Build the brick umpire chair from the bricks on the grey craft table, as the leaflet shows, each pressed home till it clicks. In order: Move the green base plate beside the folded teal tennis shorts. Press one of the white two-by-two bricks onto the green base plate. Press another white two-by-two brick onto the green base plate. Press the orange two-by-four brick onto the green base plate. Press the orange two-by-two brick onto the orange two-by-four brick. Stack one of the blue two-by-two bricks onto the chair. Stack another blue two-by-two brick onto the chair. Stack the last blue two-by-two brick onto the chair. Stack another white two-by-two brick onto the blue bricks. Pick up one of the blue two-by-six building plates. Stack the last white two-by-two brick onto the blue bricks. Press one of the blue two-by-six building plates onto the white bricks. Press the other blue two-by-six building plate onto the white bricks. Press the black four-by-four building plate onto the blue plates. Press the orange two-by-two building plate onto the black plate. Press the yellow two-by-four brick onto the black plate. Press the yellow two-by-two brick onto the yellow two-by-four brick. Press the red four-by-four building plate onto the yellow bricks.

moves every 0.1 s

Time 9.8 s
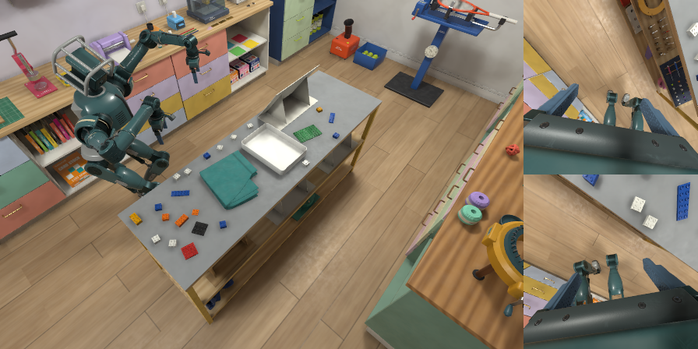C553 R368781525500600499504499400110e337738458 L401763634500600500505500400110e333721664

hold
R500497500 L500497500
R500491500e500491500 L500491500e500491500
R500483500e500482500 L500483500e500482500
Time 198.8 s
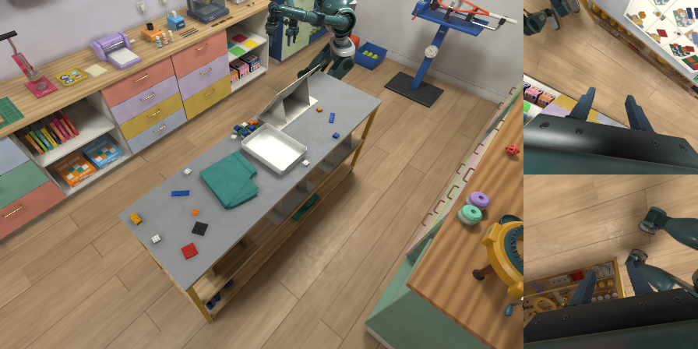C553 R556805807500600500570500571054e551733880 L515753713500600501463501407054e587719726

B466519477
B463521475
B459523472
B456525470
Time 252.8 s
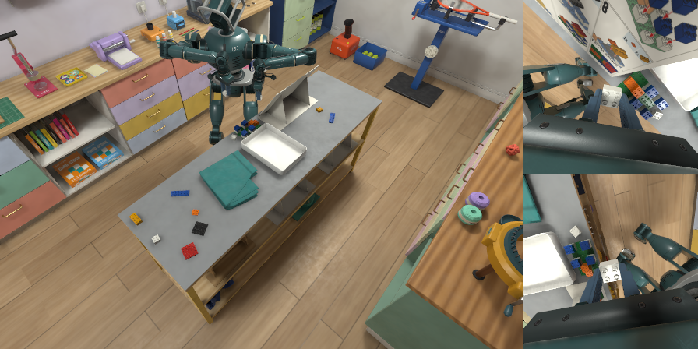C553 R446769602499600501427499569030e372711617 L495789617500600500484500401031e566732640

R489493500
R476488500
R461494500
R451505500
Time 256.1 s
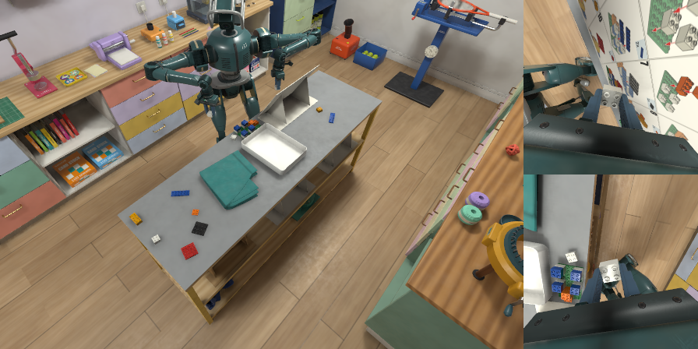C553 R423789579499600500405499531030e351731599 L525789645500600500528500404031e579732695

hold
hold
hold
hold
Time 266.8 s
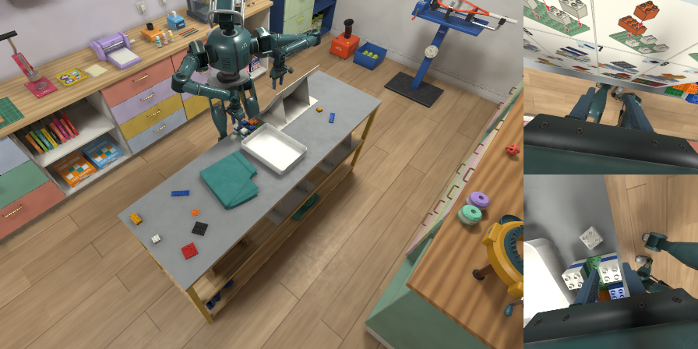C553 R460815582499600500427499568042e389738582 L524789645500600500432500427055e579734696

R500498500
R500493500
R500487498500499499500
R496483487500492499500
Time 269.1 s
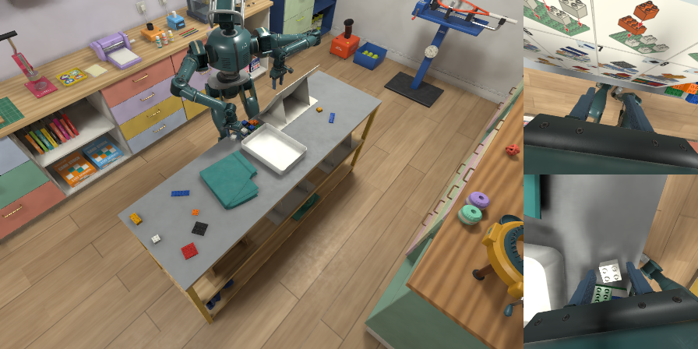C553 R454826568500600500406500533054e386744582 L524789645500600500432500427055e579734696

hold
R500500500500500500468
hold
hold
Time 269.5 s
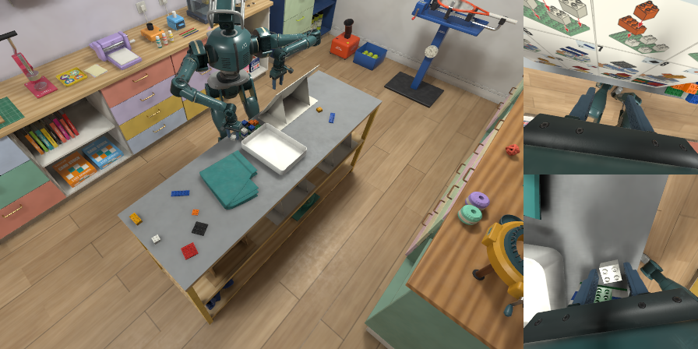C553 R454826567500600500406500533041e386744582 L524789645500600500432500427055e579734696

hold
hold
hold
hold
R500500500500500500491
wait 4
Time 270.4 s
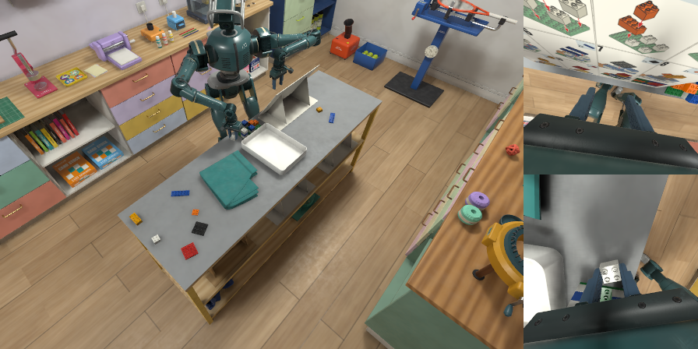C553 R454827567500600500406500533030e386744582 L524789645500600500432500427055e579734696

R500491500
R500480500500501500500
R501463502500506500500
R503450506501510500500
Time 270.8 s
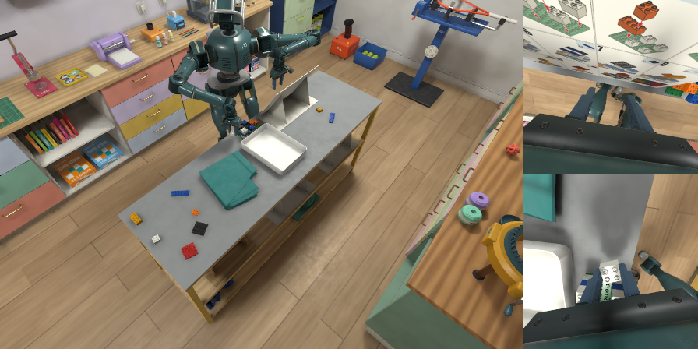C553 R454817568500600500407500537030e384740583 L524789645500600500432500427055e579734696

R508444513501511500500e499470504
R514447523500512500500e505470504
R522465536500512501500
R528486545501512501500
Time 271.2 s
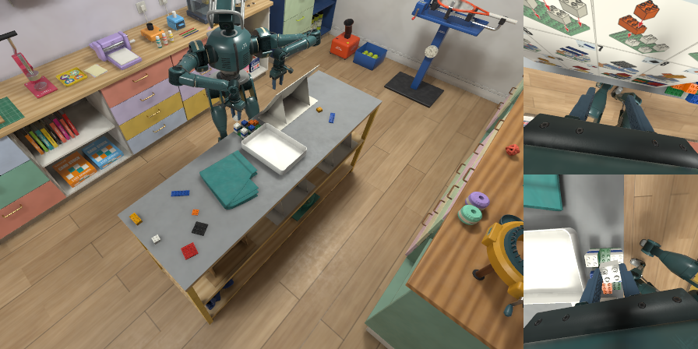C553 R462795581500600499417500555030e387729584 L524789645500600500432500427055e579734696

R527508543501512500500
R521523534501510500500
R513530521501508500500
R506528509500506499500
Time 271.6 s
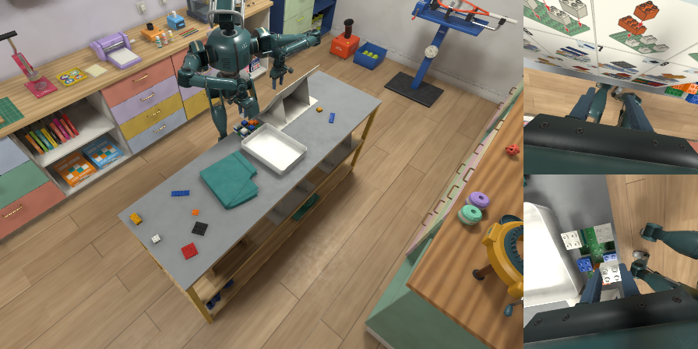C553 R470805593499600500426499567030e398731583 L524789645500600500432500427055e579734696

R501516503500503499500
R500505501 L500500500
hold
R500500500500500500500
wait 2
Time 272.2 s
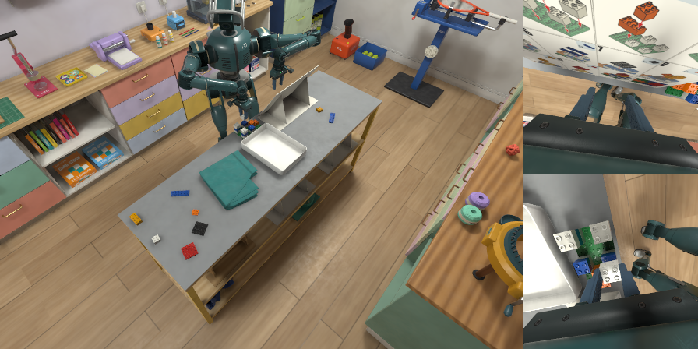C553 R470808594500600500427500568030e398733583 L524789645500600500432500427055e579734697

R501506499
R501513498500501500500
R501514499
R501511500
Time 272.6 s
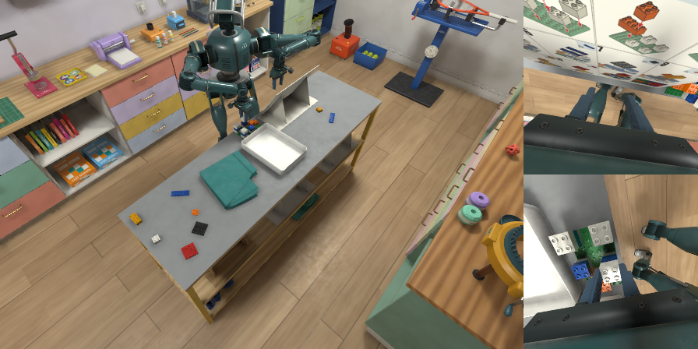C553 R470812593500600500427500569030e399735582 L524789645500600500432500427055e579734697

R500506500
Re500498500
hold
hold
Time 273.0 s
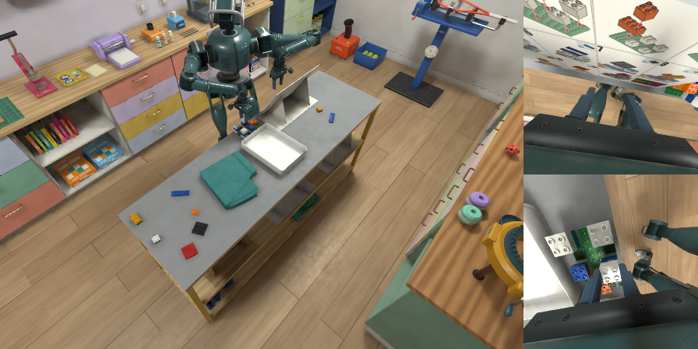C553 R470814593500600500427500569030e400735582 L524788645500600500432500427055e579734696

hold
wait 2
R500501499
R500503499
R500505500
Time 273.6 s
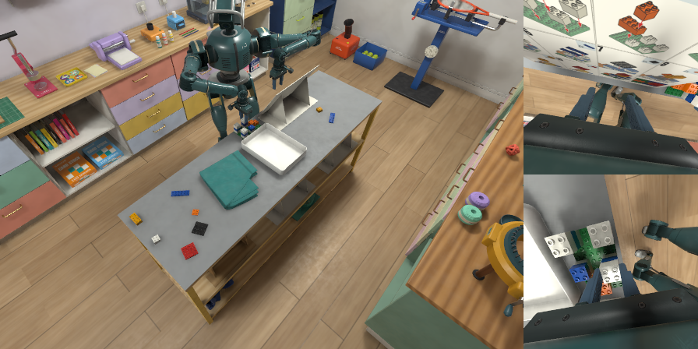C553 R470814593500600500427500569030e400735582 L524789645500600500432500427055e579734697

R500506501
R500509501
R500512501
R500514501
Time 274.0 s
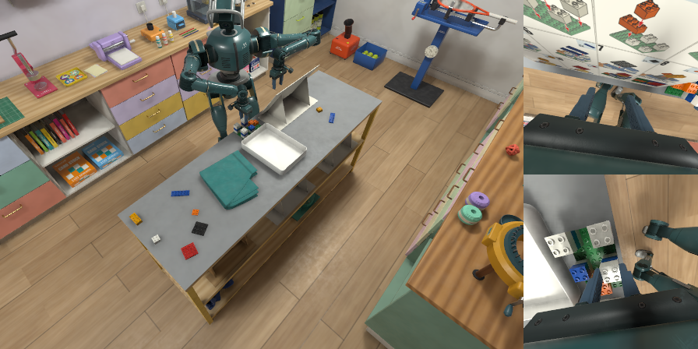C553 R470814593500600500427501569030e400736582 L524788646500600500432500427055e579734696

hold
hold
R500508501
R500503501
R500500501
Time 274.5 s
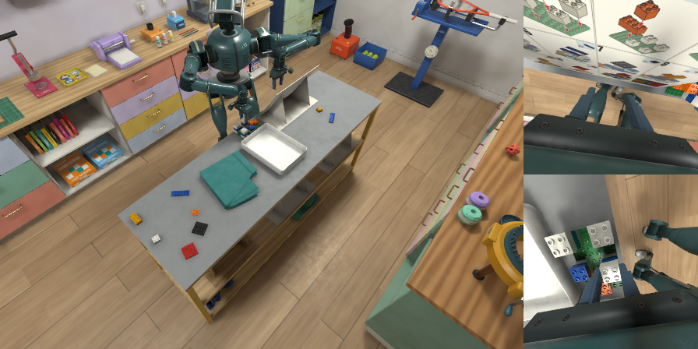C553 R470814593500600500427500569030e400736582 L524789645500600500432500427055e579734697

R500498501
R500497500
hold
hold
hold
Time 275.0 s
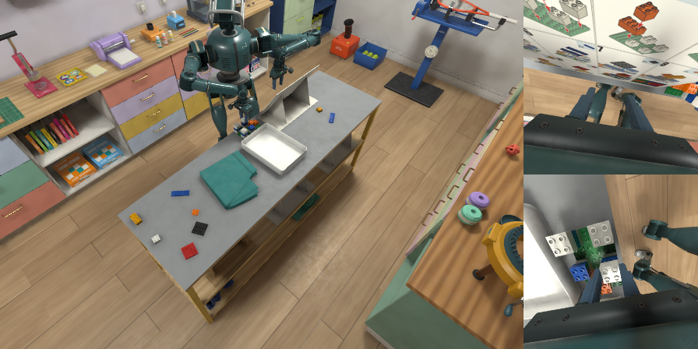C553 R470813593500600500427500569030e400735582 L524789645500600500432500427055e579734697

R500503500
R500506500
R500507500
R500508500
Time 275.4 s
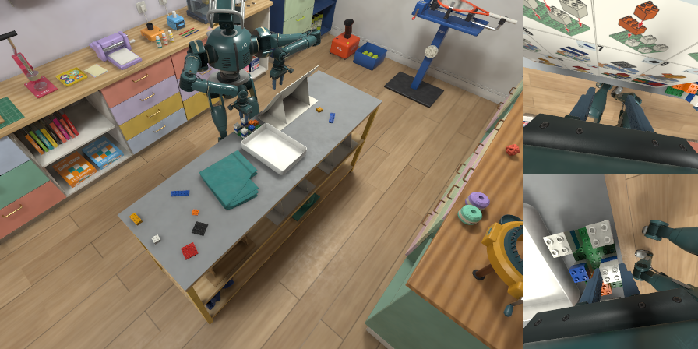C553 R470815593500600500427500569030e400736582 L524788645500600500432500427055e579734696

R500510500
R500509500
R500510500
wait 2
R500505500
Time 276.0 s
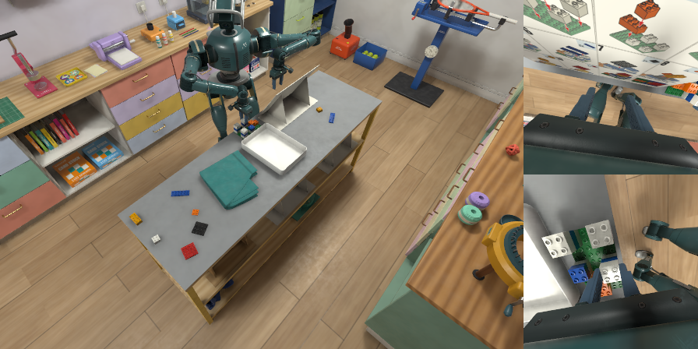C553 R470815593500600499427500569030e400736582 L524789646500600500432500427055e579734696

R500501500501499500512
R500500500
hold
hold
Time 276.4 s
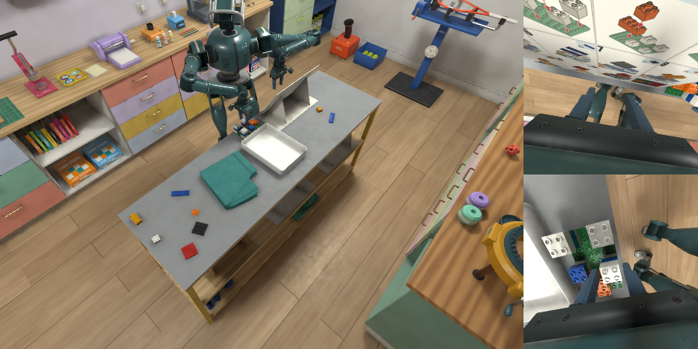C553 R470815593500600500427500568042e400737582 L524789645500600500432500427055e579734697

R500498500
R500492500
R498484500500502500500
R486477500500508500500e484484503
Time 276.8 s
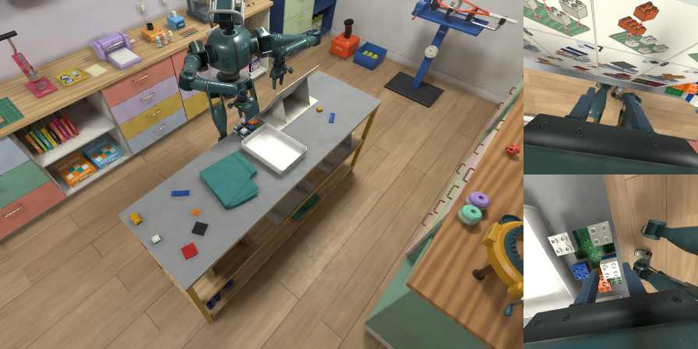C553 R470812593500600500428500569042e399735582 L524789645500600500432500427055e579734697

R472474499500515500500
R455481499500521500500
R444492499500525500500
R438500498501526501500
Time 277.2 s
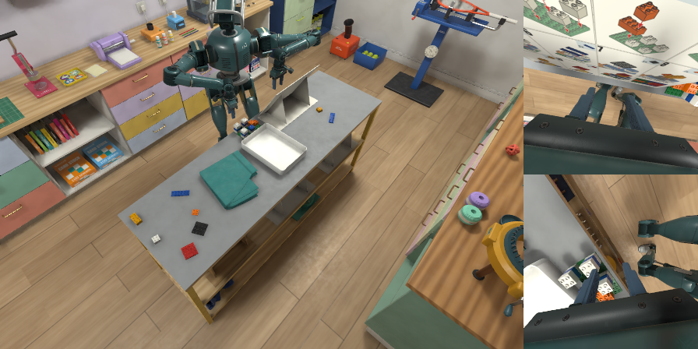C553 R448803592501600500456501590042e379730586 L524789645500600500432500427055e579734697

R438503498501526501512e437503524
R438504499500526501500
R438504499500526501500
R437504498500527501500
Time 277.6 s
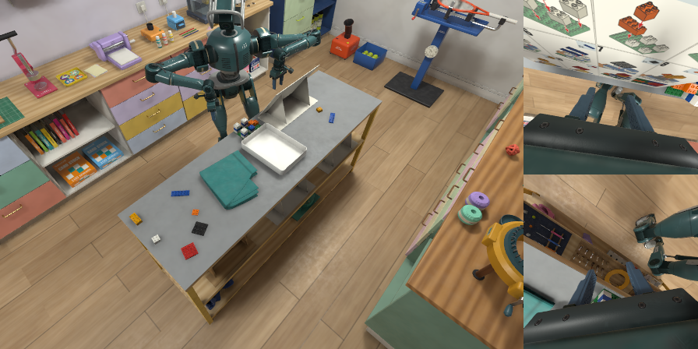C553 R421805591501600500495500600054e351734598 L524789645500600500432500427055e579734697

R437504497500527500500
R438504498500526500500
R438504498500526501500
R437504497500526502500
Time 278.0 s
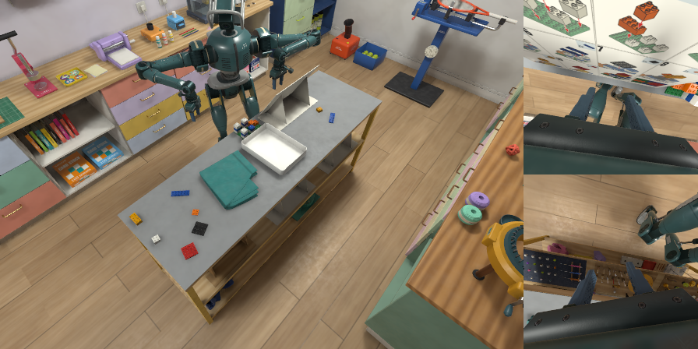C553 R393806590501600500535500594054e329746623 L524789645500600500432500427055e579734697

R436504497500526501500
R437505498500526501500e487526555
R436504497500526501500e494525548
R435504497501526501500e497520542
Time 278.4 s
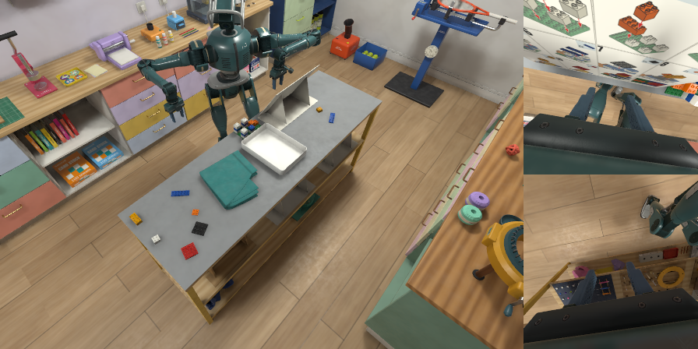C553 R366808589501600500569499573054e322757648 L524789645500600500432500427055e579734697

R435504497501527501500e499512534
R436504497500526501500e501508526
R435504498500526501500e502508519
R435504498500527501500e501504515
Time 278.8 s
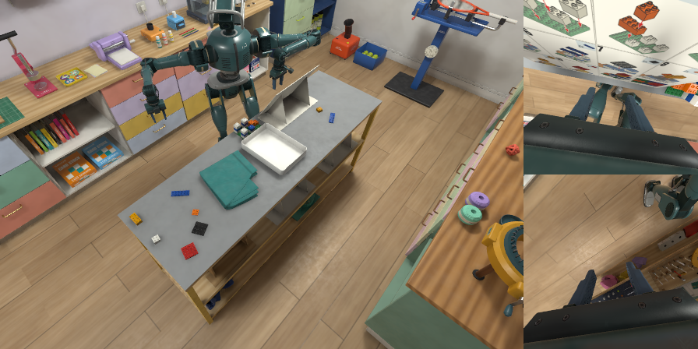C553 R338810588501600500592499540054e322762660 L524789645500600500432500427055e579734697

R435504498500527502500e501503507
R435504498500526501500e500500500
R435503498500526501500e499498494
R435504498500526501500e499497490
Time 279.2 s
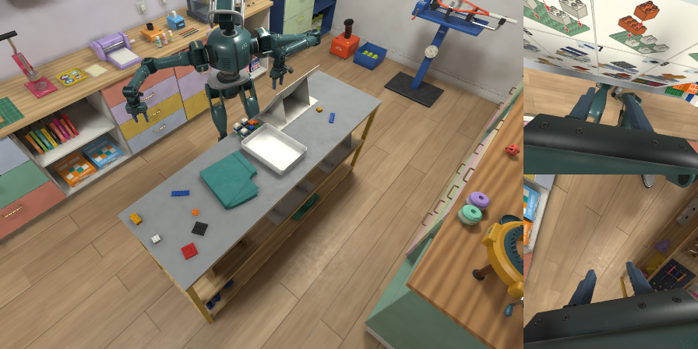C553 R310812587501600500600499500054e322763661 L524789645500600500432500427055e579734697

R436504498500526501500e499497484
R442505498500524501500e499494481
R448508498500522501500e499493478
R461511498500517501500e500495480
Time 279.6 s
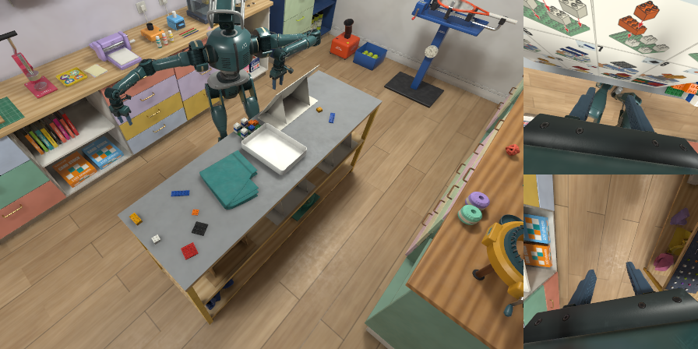C553 R287815586502600500594499466054e322761653 L524789645500600500432500427055e579734697

R473513498500513502500
R486508498500507502500
R495502499
hold
hold
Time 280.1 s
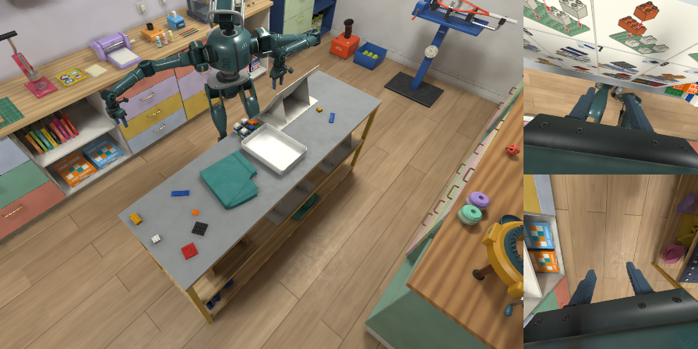C553 R282818586500600500591500458054e322760649 L524789645500600500432500427055e579734697

B499501499
B497504496
B493508492
B490513488
